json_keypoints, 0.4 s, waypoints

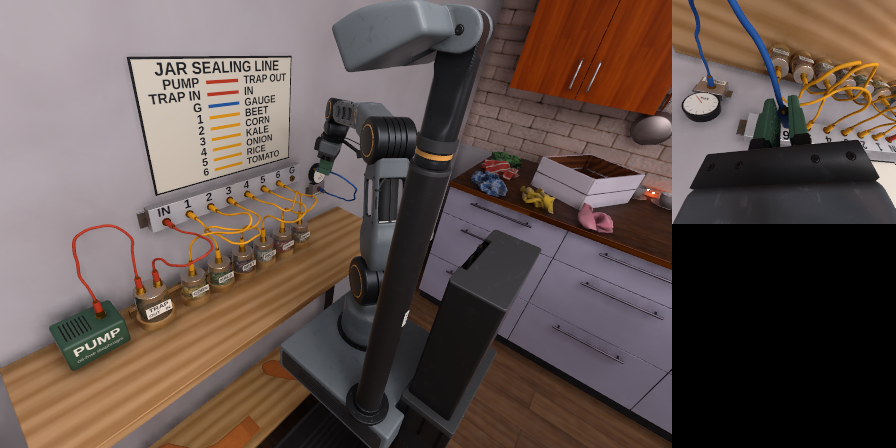R 437 -220 335, 14 6 -99, -47 88 -1, 14. Base. Camera -214 551 757, 51 -68 -53, -76 -65 10
{"arm": {"points": [420.3, -227.3, 453.8, 445.1, -234.8, 335.4, 429.4, -205.1, 335.0]}, "base": [0.0, 0.0, 0.000]}

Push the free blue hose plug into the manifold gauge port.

{"arm": {"points": [502.7, -226.3, 394.1, 526.4, -236.8, 276.5, 525.8, -216.8, 276.3]}, "base": [0.1, 0.0, 0.000]}
